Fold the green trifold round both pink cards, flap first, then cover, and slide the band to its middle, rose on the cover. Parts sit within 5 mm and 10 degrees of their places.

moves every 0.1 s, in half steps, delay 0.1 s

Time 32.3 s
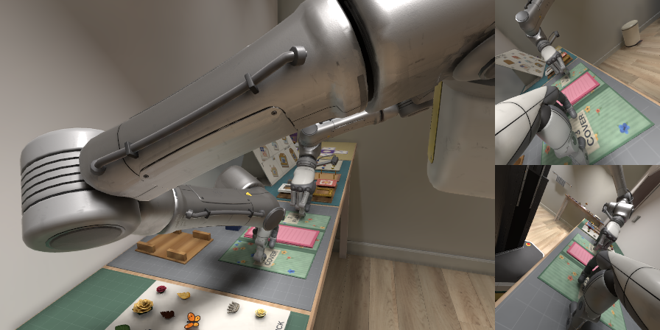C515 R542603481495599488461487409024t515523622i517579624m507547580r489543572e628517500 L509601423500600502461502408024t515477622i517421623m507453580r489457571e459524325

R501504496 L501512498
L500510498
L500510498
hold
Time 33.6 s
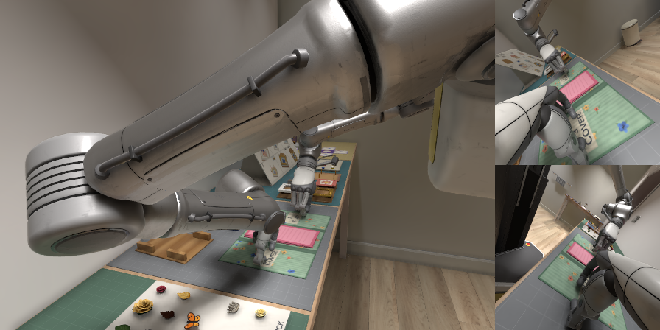C515 R542603481495599488461487409015t516527622i518570622m507547578r489543570e627518500 L509603423500600502460502408024t515478622i517422623m507453580r489457571e459525325

R499498494m500500497r500500497 Lt500499502
Rm500500497r500500497
R499498494m500500497r500500497
R499496494m500500497r500501497 Lt500499502
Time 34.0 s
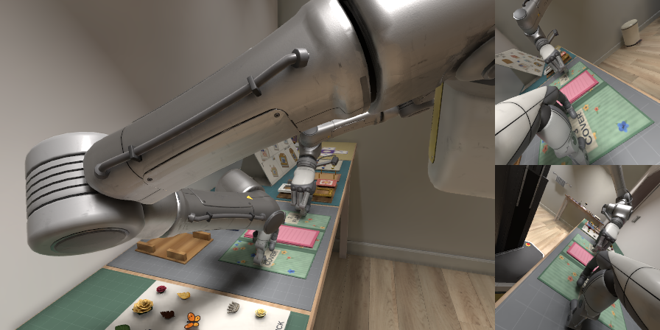C515 R542603481495599488461487409015t516527622i518570622m507547574r489543566e627518500 L509603423500600502460502408024t515477622i517422623m507453580r489457571e459525325

R499492494m500500497
R499488494m500501498r500501499
R499484494r500501499
R499482494r500501499
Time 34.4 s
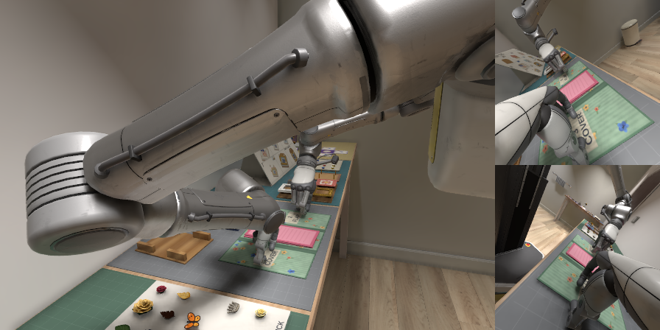C515 R542601480495599488461487409016t516526623i518570622m507548571r489545563e628517500 L509603423500600502460502408024t515477622i517422624m507453580r489457571e459525325

R499480494
R499480494
hold
R499494494
